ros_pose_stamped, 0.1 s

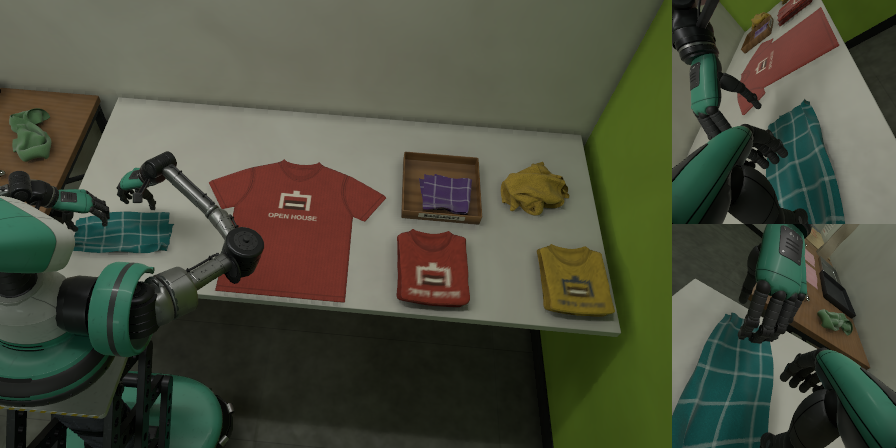R 495 -40 903, 1 2 -100, 22 97 2, 64, tips 15 7 124, 21 86 125, 4 86 125, -13 87 121, -28 89 109. L 409 80 896, 2 -1 -100, -38 93 -1, 64, tips 15 -7 124, 21 -86 125, 4 -86 125, -12 -87 122, -27 -89 109. Base. Camera -460 -661 2262, 57 3 -82, 9 -100 2
right_pose: {position: {x: 0.4945, y: -0.0397, z: 0.9031}, orientation: {x: 0.112, y: 0.994, z: 0.008, w: 0.002}}
right_gripper: {position: 0.0640}
right_thumb: {thumb_x: 0.0149, thumb_y: 0.0072, thumb_z: 0.1242}
right_index: {index_x: 0.0212, index_y: 0.0860, index_z: 0.1250}
right_middle: {middle_x: 0.0038, middle_y: 0.0863, middle_z: 0.1252}
right_ring: {ring_x: -0.0125, ring_y: 0.0867, ring_z: 0.1215}
right_little: {little_x: -0.0275, little_y: 0.0886, little_z: 0.1094}
left_pose: {position: {x: 0.4092, y: 0.0799, z: 0.8963}, orientation: {x: -0.191, y: 0.982, z: -0.005, w: 0.008}}
left_gripper: {position: 0.0639}
left_thumb: {thumb_x: 0.0151, thumb_y: -0.0071, thumb_z: 0.1241}
left_index: {index_x: 0.0210, index_y: -0.0861, index_z: 0.1251}
left_middle: {middle_x: 0.0043, middle_y: -0.0859, middle_z: 0.1255}
left_ring: {ring_x: -0.0125, ring_y: -0.0866, ring_z: 0.1217}
left_little: {little_x: -0.0274, little_y: -0.0888, little_z: 0.1091}
base: {forward: 0.0000, left: 0.0000, turn_left: 0.000}

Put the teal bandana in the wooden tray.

right_pose: {position: {x: 0.4899, y: -0.0178, z: 0.8945}, orientation: {x: 0.037, y: 0.999, z: 0.009, w: 0.001}}
right_gripper: {position: 0.0639}
right_thumb: {thumb_x: 0.0149, thumb_y: 0.0073, thumb_z: 0.1242}
right_index: {index_x: 0.0212, index_y: 0.0862, index_z: 0.1250}
right_middle: {middle_x: 0.0038, middle_y: 0.0865, middle_z: 0.1252}
right_ring: {ring_x: -0.0125, ring_y: 0.0872, ring_z: 0.1214}
right_little: {little_x: -0.0275, little_y: 0.0881, little_z: 0.1094}
left_pose: {position: {x: 0.4017, y: 0.0606, z: 0.8898}, orientation: {x: -0.160, y: 0.987, z: -0.009, w: 0.006}}
left_gripper: {position: 0.0638}
left_thumb: {thumb_x: 0.0152, thumb_y: -0.0072, thumb_z: 0.1241}
left_index: {index_x: 0.0210, index_y: -0.0863, index_z: 0.1250}
left_middle: {middle_x: 0.0043, middle_y: -0.0861, middle_z: 0.1255}
left_ring: {ring_x: -0.0124, ring_y: -0.0868, ring_z: 0.1217}
